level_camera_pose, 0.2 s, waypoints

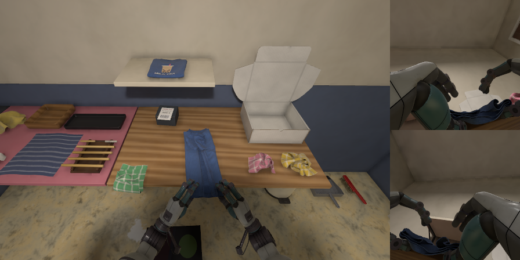R 107 706 373, -65 5 76, -3 -100 4, 55, tips 21 20 154, 30 95 155, 6 95 154. L -6 706 377, 63 6 77, -4 100 -4, 54, tips 22 -20 153, 30 -95 155, 6 -95 155. Base. Head 0 43. Camera 1504, 0 68 73, 100 0 0
R527676343435505576497400504055t500500500i500500500m500500500 L499677344563506577496600496054t500500500i500500500m500500500 B500500500 E500500

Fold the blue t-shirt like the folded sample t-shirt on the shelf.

R527677343435505576497400504047t500503500i500495500m500495500 L498677344563506577496600496047t500496500i500505500m500505500 E499500
